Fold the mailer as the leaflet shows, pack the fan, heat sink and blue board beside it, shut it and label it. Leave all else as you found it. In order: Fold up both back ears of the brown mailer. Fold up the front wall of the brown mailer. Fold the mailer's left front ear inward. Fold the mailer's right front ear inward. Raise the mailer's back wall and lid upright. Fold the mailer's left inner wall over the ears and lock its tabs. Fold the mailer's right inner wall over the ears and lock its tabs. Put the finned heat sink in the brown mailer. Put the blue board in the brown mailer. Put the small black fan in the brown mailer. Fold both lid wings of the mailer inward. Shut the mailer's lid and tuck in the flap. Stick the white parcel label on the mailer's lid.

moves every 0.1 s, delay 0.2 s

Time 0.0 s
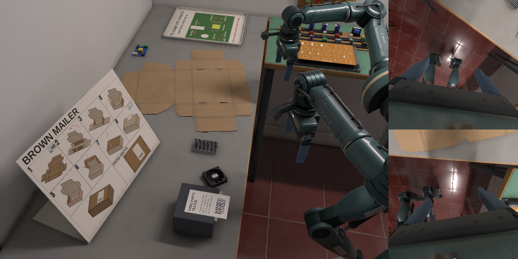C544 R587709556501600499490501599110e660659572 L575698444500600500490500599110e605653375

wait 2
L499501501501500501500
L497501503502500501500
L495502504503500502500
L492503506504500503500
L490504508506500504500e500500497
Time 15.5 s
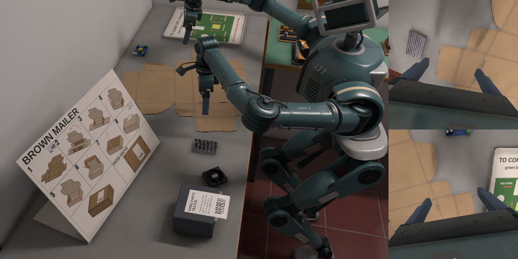C544 R493706614479597508498491600110e570676637 L513716511500600492496508600110e548673451

R500514501500500495460 L488507502500500500460
R499518501500500494460 L485509502500500500460
R499517501500500494460 L485508502500500500460
R499516502500500495460 L486508502500500500460
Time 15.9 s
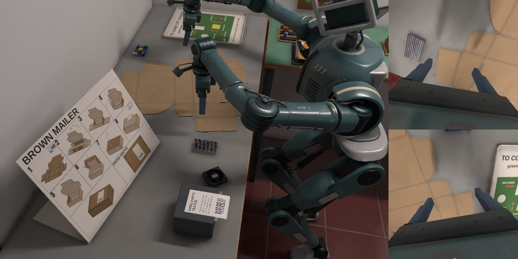C544 R493710614483598508497491600095e569677637 L509718512500600492496508600091e548674452

R500517502500500495460 L486508502500500500460
R500517502501500494460 L486508502500500500460
R499516501501500494460 L486507502500500500460
R499516501500500495460 L486507502500500500460
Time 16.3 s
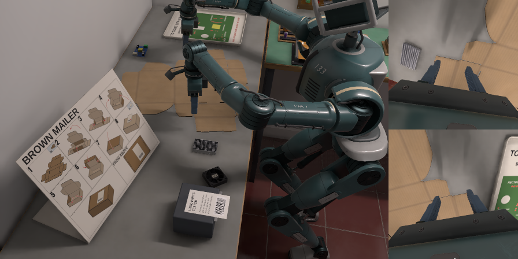C544 R493717615492599508496492600059e567680635 L503721513501600492496508600055e547676456

R500515501500500496460 L488507502499500501460
R500509501500500497464 L493505501499500501467
L497502500500500500500
R500501500
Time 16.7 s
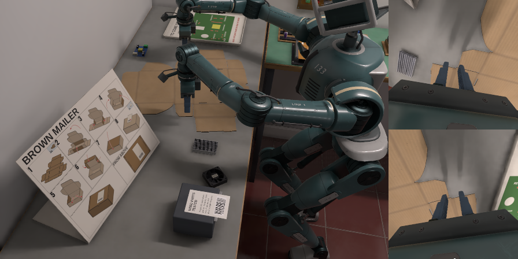C544 R493724616499600509496491600023e564682632 L498724514500600491496509599019e546677461

hold
hold
hold
R500515502502500500500 L499515500498500500500
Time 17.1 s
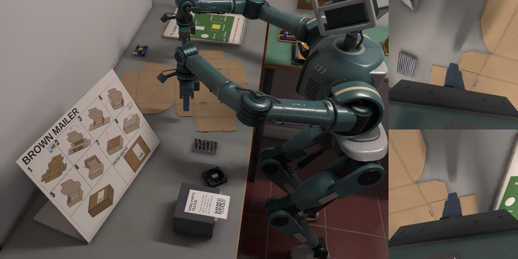C544 R493724616500600509496491600000e564682631 L497725514501600491496509600000e546677462

R499529503503500500500 L499530500497500500500
R499530502502500500500 L500531502498500500500
R500521498 L500521503
R501510494 L500511506
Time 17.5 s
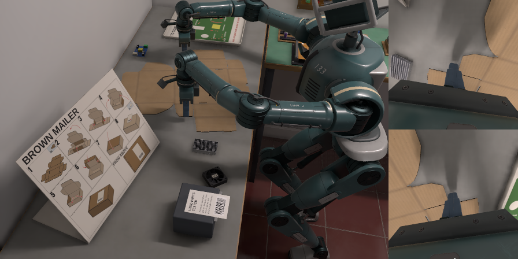C544 R492732617500599512496488599000e564685632 L497733514501599488496512599000e545680463

R500503491 L500503509
R500503490 L500501509500500500500
R500501492500499500500 L499499506
R500496492 L499495505
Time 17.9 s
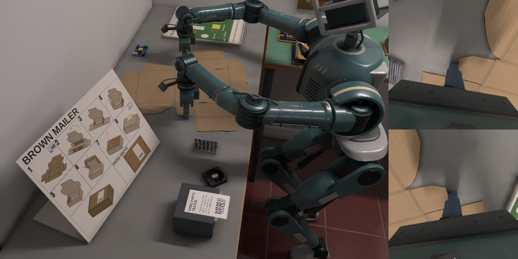C544 R493735615499599512496488599000e564687632 L497736516500599487496513599000e545683465

R500491492497500500500 L500489505503500500500
R500486492490502500500 L501485506510500500500
R500485490482505499500 L501484509518501501500
R501484487477507498500 L501484512523501501500
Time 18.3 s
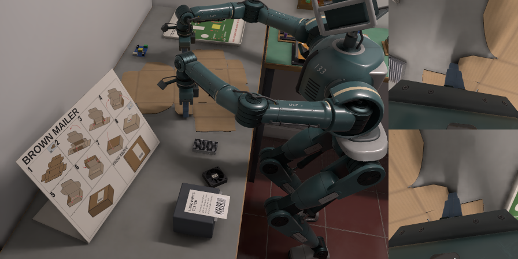C544 R493733615499599511497489599000e564686631 L497734516500599489495511599000e545682466

R501484485476508498500 L500483515524500501500
R502485479477507498500 L500484521522501501500
R502488473480506497500 L500487526520501500500
R502493465486503497500 L499491533514501500500
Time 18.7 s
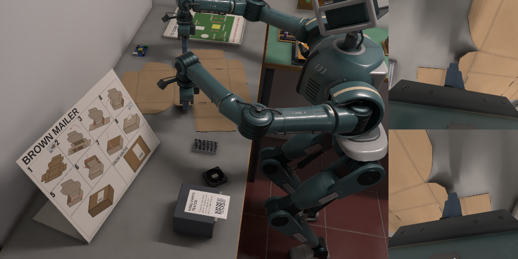C544 R493725611500598480509520598000e565686633 L497726520498598520495480598000e546683454

R502499460492500498500 L498496538508500500500
R503510457496497499500 L498503538
R503525458499496500500 L498514537
R501525468500496501500 L498522530
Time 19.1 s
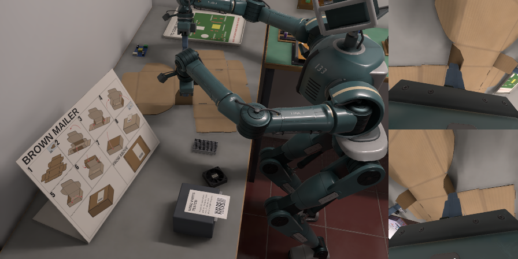C544 R494720597500593463513537592000e565686633 L496722535498593537496463593000e546685457

R501525478500496502500 L499525521
R500523487500496502500 L499523511
R500516495 L499516504
R500506498500499500500
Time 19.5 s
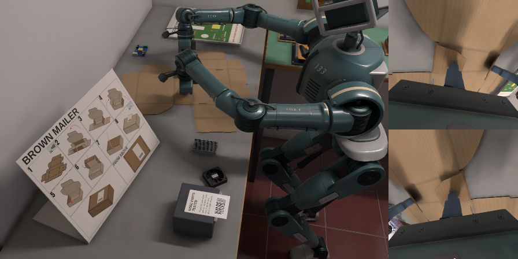C544 R494732584501593463506537593000e563692630 L496732546499593537496463593000e545689468

R502502499500500499500 L503500500500499499500
R511497502500505497500 L521493496500492496500
R523492505500511495500 L543486493500484494500
R528488507500514495500 L550484494498477492500
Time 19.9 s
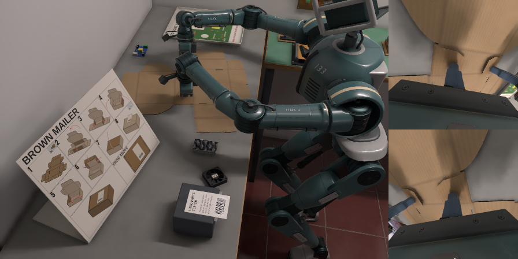C544 R495733584501593463506537593000e563694630 L497734547499593537493463592000e545690469

R525488506500515494540 L548489499497472490500
R516492497500518492540e510494510 L544493502496470489500
R508496488500522491540e500493501 L542494503495470489500
R504498484500525490540 L541494504495470490500e500485505
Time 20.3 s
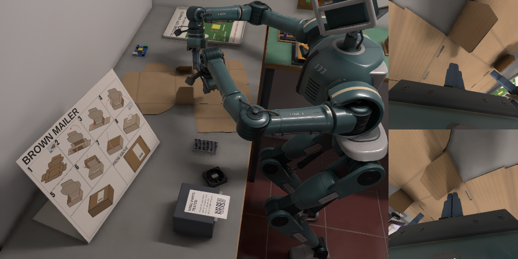C544 R506729586501593463530535589005e570693639 L518728545496594533456469584000e546687457

R503498483500526490538 L541495505495469490500e500485508
R503498484500525490500 L541496506495469490500e500486512
R503499484500525490500 L541497510494470490500e500486518
R503498483500525490500 L541499517491470490500
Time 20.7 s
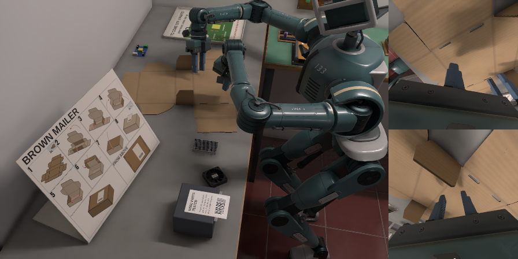C544 R508728579501593463565527571041e570690638 L536726547497597524419484556000e546681459

R504499484501526490500 L542502524488471490500
R503499485501526490500 L541504530487472490500
R503499484500525490500 L538504530488474491500
R503498484500524490500 L524502518492484495500
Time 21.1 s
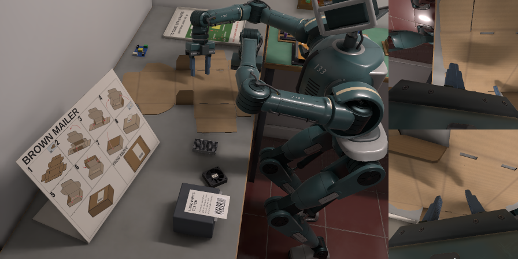C544 R509727572501593463590514540057e568689636 L555725556503600509401502516000e546675473

R503498485500522491500
R502499490500514495500 L500500500
R501500497500506498500
hold
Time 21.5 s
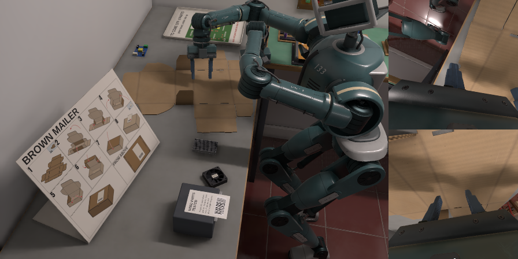C544 R511726565502593463600501507057e566688634 L563726562508600500400508495000e548673488

hold
hold
R502512497500501500500 L502512495500501498500
R504523495500502500500 L503524491500502496500
R503524497500502500500 L501526493
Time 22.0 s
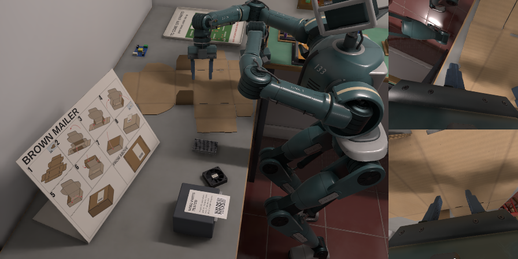C544 R511726565502593463600500505057e565688634 L563726562508600500400508496000e548673487

R501519499 L498520498
R501513500 L494511500
R501515500 L490504500
L487502500500500500500
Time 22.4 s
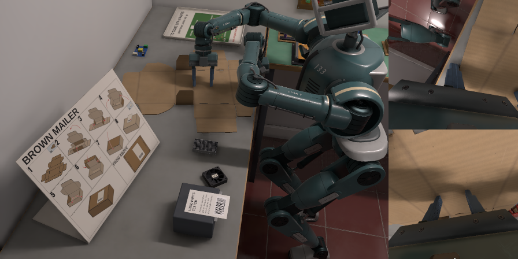C544 R512734564500593462600501502057e566692635 L564736559512599500401512498000e547679485

L488500500
L490496500
L491490500500499503500
L491486500500499509500
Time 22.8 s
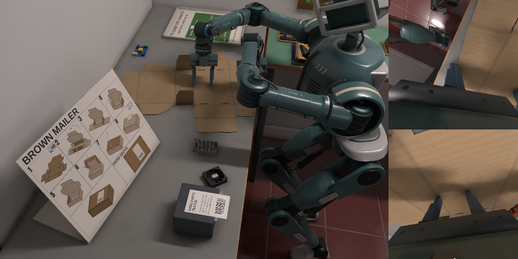C544 R512734564500592462600501502056e566692635 L562736559513599500401513498000e547680485

L488485500500500516500
L485484500501500520500
L483483500501500521500
L479483500504500521500
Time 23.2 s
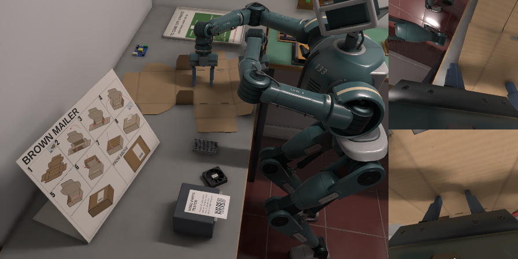C544 R512734564500592462600500502056e566692635 L561731559503600500400503498000e548674485

L474486499507500520500
L467489499507501517500
L461493499505501514500
L460498499503501510500
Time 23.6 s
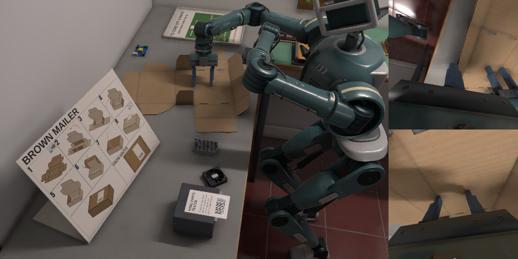C544 R512734564500592462600501502056e566692634 L556724559474596506403474499000e550664484

L464502497501500506500
L492502488500500501500
L525499477500499497510
L543500467498499494509
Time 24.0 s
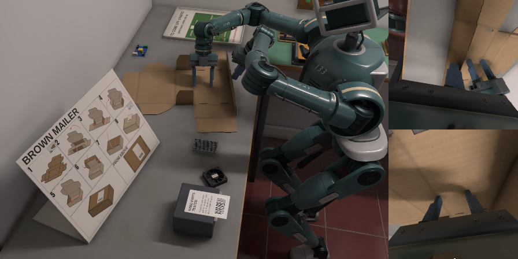C544 R512734564500592462600500502056e566692635 L541722559461591511408461498000e549663479

L546506460495498490516
L538515455495498489500
L526521453496499491520
L513521459497499495500
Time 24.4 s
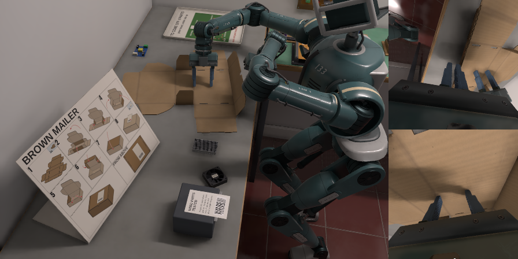C544 R512734564500592462600500502056e566692635 L557723546469595508405469498010e549662470

L504518470499499499500
L499511483
L498505493
hold
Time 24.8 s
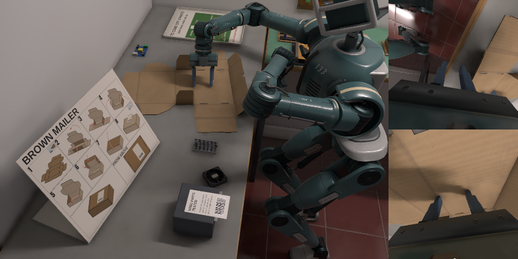C544 R512734564500592462600500502056e566692635 L564731528476597505403476498030e549667457

hold
L499500500
hold
hold
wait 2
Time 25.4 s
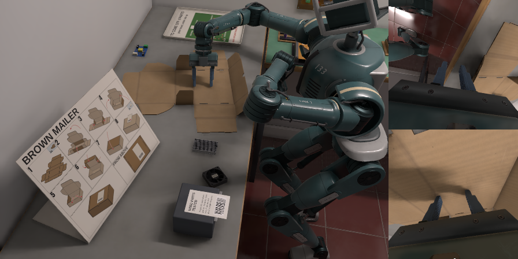C544 R512734564500592462600500502056e566692635 L564732526476597505403476497030e549668455

L498501501
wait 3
L469497497507503509514e505501475
L442493496514506519530e510506455
L451492507515507523500e507505473
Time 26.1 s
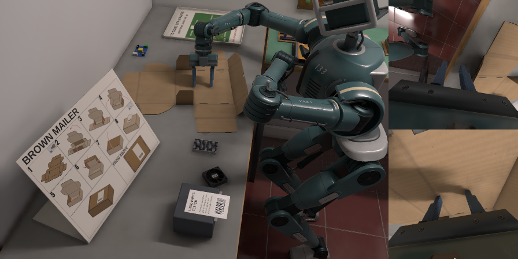C544 R512734564500592462600500502056e566692635 L564732527476597505403476497030e549668455

L469498521512505521500e498507501
L484496532511505512500
L491497532509505500483
L494499527506504489500
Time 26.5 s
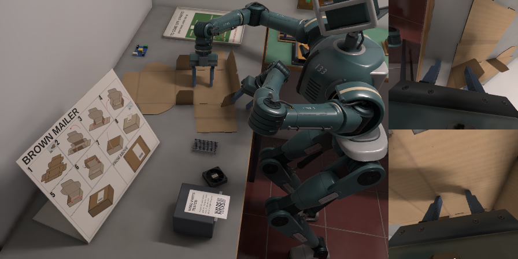C544 R512734564500592462600500502056e566692635 L545729530449582527415448498060e551670445

L495501523502502482469
L495501517501500476500
L496501512501500473473
L495500508501500475500
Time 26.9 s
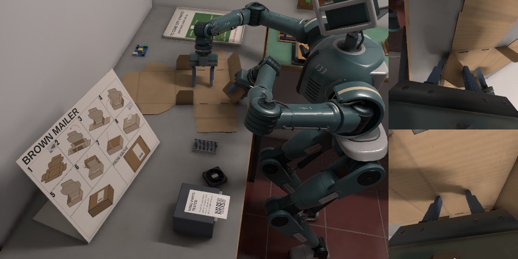C544 R512734564500593462600500502056e566692635 L543729542461585536409459498041e549673449

L495500506501500479490
L495501504501500487493
L495501503500500494500
L496502504500500497507
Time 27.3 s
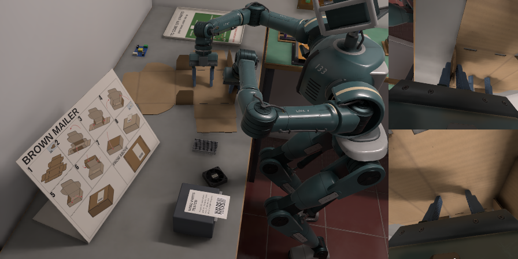C544 R512734564500592462600500502056e566692635 L541729546494593537400495498014e547679451

L496503507501500497522
L494508508
R501511500 L492511507500500500521
R502490503 L490515507
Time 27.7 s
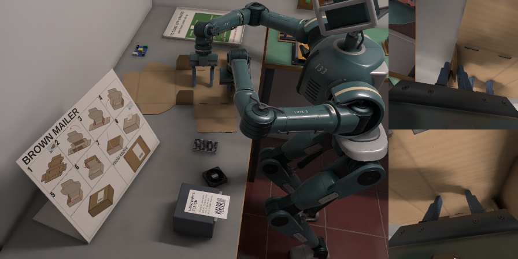C544 R512734564500592462600500502056e566692635 L541729548502593538400504498025e547681452

R505468509502500500500 L490517507500500500511
R513458524504500501500 L493517505
R522467540507500500500 L496515501
R524477549507500500500 L497515501
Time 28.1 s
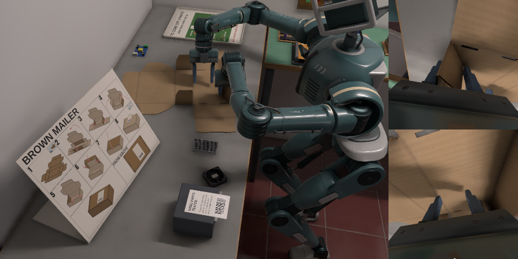C544 R513728566501593463600500502057e567689635 L537735551503593538400504498052e546684456

R525482551508500500500e531489525 L497515500
R529484549508500500500e534490524
R534486545508500500500
R542493538507500501500
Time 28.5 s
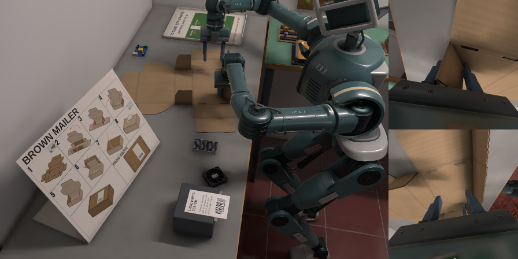C544 R524715585500596473600501502057e579683646 L537735551501592539400502497051e546684456

R549500530507500503500
R552503525507500503500
R547504521506500503500
R530504513
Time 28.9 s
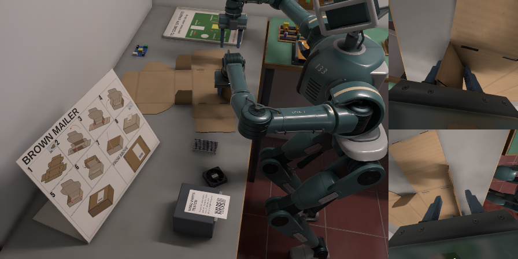C544 R543711601496599484600504502057e598683656 L537735551501592539400502498051e546684456

R512503506
hold
hold
hold
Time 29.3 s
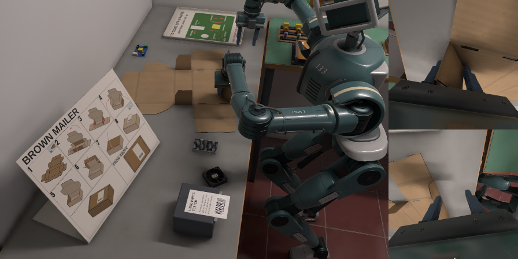C544 R557712607492599489600508502057e612685660 L537735551500592539400502497051e546684456

hold
hold
R496502501
hold
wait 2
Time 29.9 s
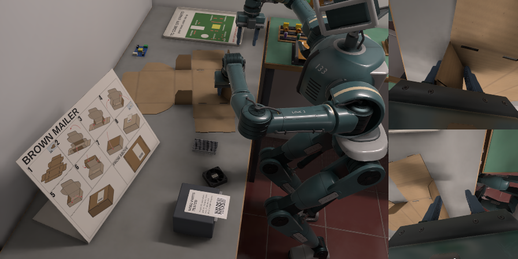C544 R557712607493599489600507502057e612685660 L537735551500592539400502498051e546684456

R493517497501499498500
R488533494500498497500
R490538494
R491535496
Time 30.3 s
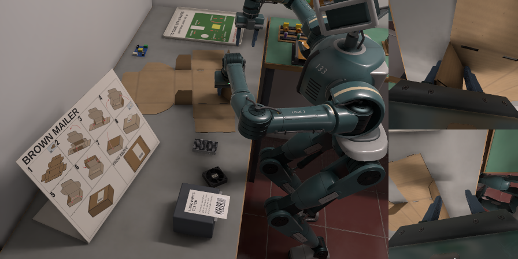C544 R556715606494599490600506502057e611685660 L537735551500592539400501497051e546684456

R475521498495500499500
R457506497489499498500e478500494
R458500483486499498500e472499492
R468500468485500499486e473500491
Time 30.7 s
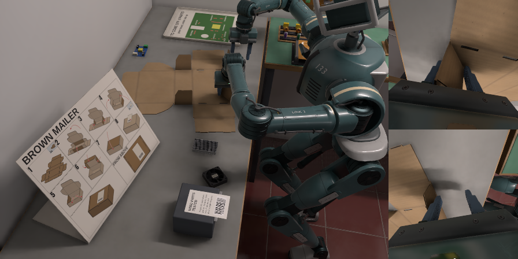C544 R550728604496599486600504503056e607688659 L537735551500592539400501498051e546684456

R482501462487500500500
R495501464491500500476
R503501472495500499500
R506501482498500499479
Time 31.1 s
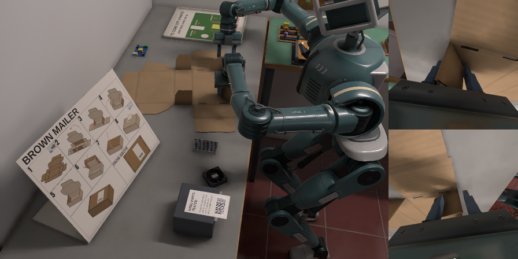C544 R536728593498594466600503503043e596688656 L537735551501592539400502497051e546684456

R504502490500499498500
R501502494500499498491
R498502497500500498495
R498501498500500499520
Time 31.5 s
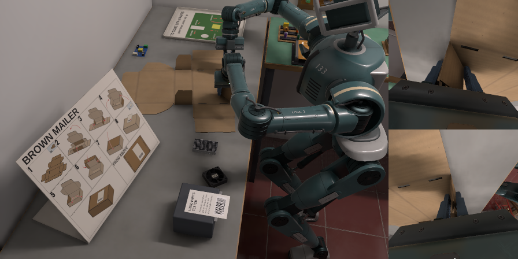C544 R538728584500593463600502504013e593688654 L537735551501592539400502497051e546684456

R498500498
R498499500
R498498501
R498493503
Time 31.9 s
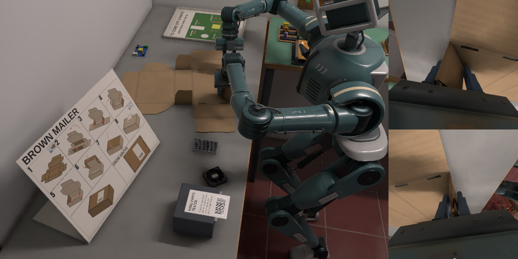C544 R538728583501593463600501503024e591688654 L537735551501592539400502497051e546684456

R498474512
R493459521501500499540
R470471518506500500540
R444492510511500500540e458487475
